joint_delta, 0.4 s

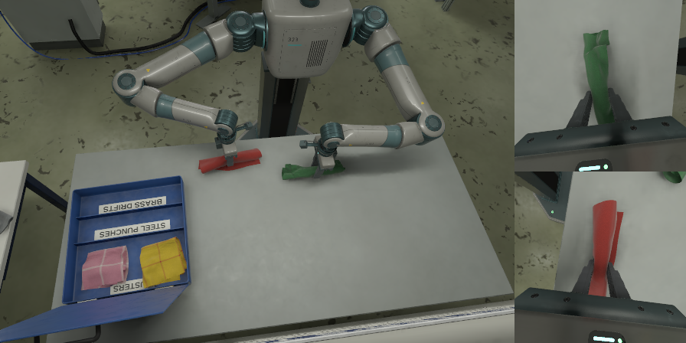R joints 75 68 -90 138 76 -85 -27, 397 -319 912, -1 0 -100, 99 15 -1, 31. L joints 75 22 -86 116 76 -94 4, 481 27 913, 0 0 -100, -100 -1 0, 39. Torso joints 747. Base. Camera 1030 -316 2045, -45 8 -89, 11 99 4

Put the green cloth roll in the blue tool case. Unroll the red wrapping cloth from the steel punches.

R504500503501506497501494 L503500503502504497501494 B500500500
